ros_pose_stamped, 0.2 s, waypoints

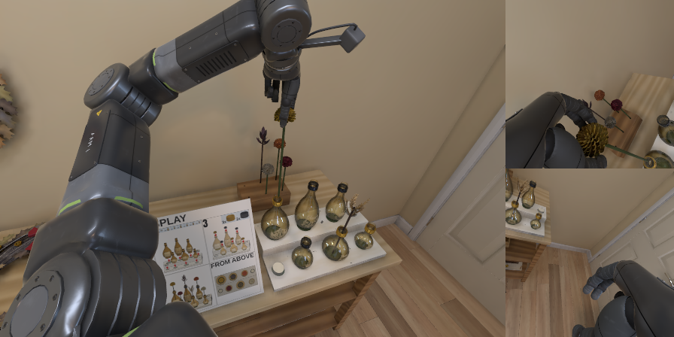R 346 -398 1265, 0 0 -100, 90 43 0, 43, tips 15 18 124, 24 76 126, 7 76 125, -10 40 66, -21 39 60. L 442 318 1302, 2 5 -100, -87 -49 -4, 39, tips 15 -19 125, 24 -74 126, 6 -74 125, -10 -40 65, -21 -39 59. Base. Head 43 37. Camera 54 58 1495, 58 55 -60, 68 -73 0
right_pose: {position: {x: 0.3465, y: -0.3978, z: 1.2655}, orientation: {x: 0.533, y: 0.846, z: 0.000, w: 0.000}}
right_gripper: {position: 0.0433}
right_thumb: {thumb_x: 0.0151, thumb_y: 0.0177, thumb_z: 0.1245}
right_index: {index_x: 0.0239, index_y: 0.0761, index_z: 0.1256}
right_middle: {middle_x: 0.0067, middle_y: 0.0760, middle_z: 0.1251}
right_ring: {ring_x: -0.0101, ring_y: 0.0402, ring_z: 0.0661}
right_little: {little_x: -0.0210, little_y: 0.0389, little_z: 0.0596}
left_pose: {position: {x: 0.4416, y: 0.3184, z: 1.3017}, orientation: {x: -0.864, y: 0.502, z: 0.004, w: 0.025}}
left_gripper: {position: 0.0392}
left_thumb: {thumb_x: 0.0153, thumb_y: -0.0194, thumb_z: 0.1247}
left_index: {index_x: 0.0240, index_y: -0.0736, index_z: 0.1257}
left_middle: {middle_x: 0.0062, middle_y: -0.0736, middle_z: 0.1253}
left_ring: {ring_x: -0.0095, ring_y: -0.0403, ring_z: 0.0646}
left_little: {little_x: -0.0213, little_y: -0.0394, little_z: 0.0590}
base: {forward: 0.0000, left: 0.0000, turn_left: 0.000}
head: {pan: 0.751, tilt: 0.645}

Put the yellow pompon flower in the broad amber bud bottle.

right_pose: {position: {x: 0.3465, y: -0.3979, z: 1.2654}, orientation: {x: 0.534, y: 0.846, z: 0.000, w: 0.000}}
right_gripper: {position: 0.0434}
right_thumb: {thumb_x: 0.0152, thumb_y: 0.0184, thumb_z: 0.1246}
right_index: {index_x: 0.0238, index_y: 0.0754, index_z: 0.1256}
right_ring: {ring_x: -0.0101, ring_y: 0.0406, ring_z: 0.0659}
right_little: {little_x: -0.0213, little_y: 0.0391, little_z: 0.0589}
left_pose: {position: {x: 0.4425, y: 0.3185, z: 1.2936}, orientation: {x: -0.864, y: 0.502, z: 0.004, w: 0.025}}
left_gripper: {position: 0.0365}
left_thumb: {thumb_x: 0.0158, thumb_y: -0.0211, thumb_z: 0.1244}
left_index: {index_x: 0.0239, index_y: -0.0723, index_z: 0.1256}
left_middle: {middle_x: 0.0062, middle_y: -0.0728, middle_z: 0.1252}
left_ring: {ring_x: -0.0096, ring_y: -0.0401, ring_z: 0.0639}
left_little: {little_x: -0.0211, little_y: -0.0394, little_z: 0.0591}
